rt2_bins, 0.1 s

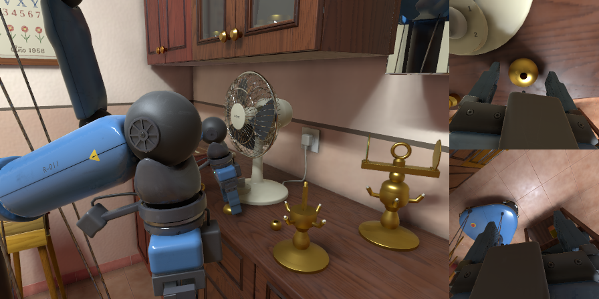R 384 -355 114, 8 -7 -99, 3 -100 7, 94. L 507 146 26, 24 3 -97, 14 -99 0, 78. Base. Camera 392 -633 389, 12 96 -25, 99 -12 0

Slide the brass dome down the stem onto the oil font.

0 128 128 128 128 128 128 0 129 128 126 128 128 128 44 128 128 128
